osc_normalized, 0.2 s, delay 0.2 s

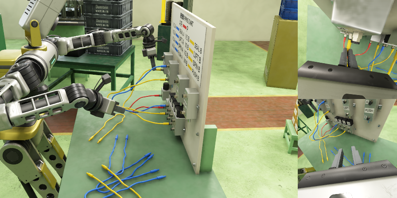R 385 -318 283, 59 63 -51, 73 -69 0, 26. L 582 284 245, 21 1 -98, 2 -100 -1, 5. Base. Camera 383 -1332 758, 10 91 -39, 99 -10 3

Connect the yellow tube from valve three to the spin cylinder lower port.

[0.000, 0.000, 0.000, 0.000, 0.000, 0.000, 0.52, -0.075, -0.007, -0.005, 0.001, 0.060, -0.008, 1.00, 0.002, 0.000, -0.001]
